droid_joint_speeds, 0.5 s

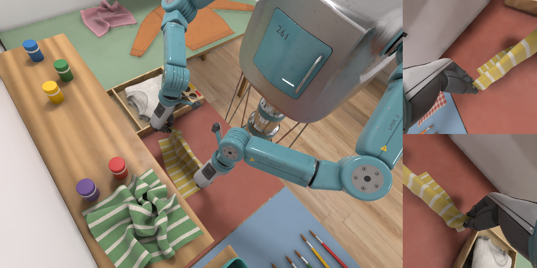R joints 48 29 -72 91 37 -75 60, 441 -129 121, -33 0 -94, 94 0 -33, 0, tips 13 42 125, 22 49 125, 4 50 125. L joints 55 26 -82 89 40 -74 67, 439 101 120, -34 1 -94, -94 0 34, 0, tips 16 -40 126, 21 -53 126, 7 -50 126. Torso joints 431. Base. Camera 701 261 866, -39 -35 -85, -79 61 11

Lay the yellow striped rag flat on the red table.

[-0.03, -0.01, 0.00, -0.03, 0.05, 0.00, -0.03, 1.00, 0.000, 0.000, 0.000, 0.000, 0.000, 0.000, 0.000, 0.000, 0.000, -0.03, -0.01, 0.00, -0.03, 0.06, 0.00, -0.03, 1.00, 0.000, 0.000, 0.000, 0.000, 0.000, 0.000, 0.000, 0.000, 0.000, 0.000, 0.000, 0.000, 0.000]
